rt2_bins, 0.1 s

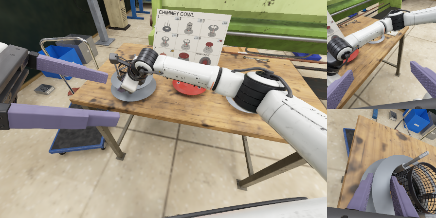R 643 115 84, 51 48 -71, 85 -40 34, 38. L 349 79 298, 21 -83 -52, -95 -29 8, 128. Base. Camera 147 -10 475, 64 -8 -76, -13 -99 0

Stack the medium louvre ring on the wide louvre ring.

0 128 128 124 128 128 128 192 128 128 128 128 128 128 0 128 128 128
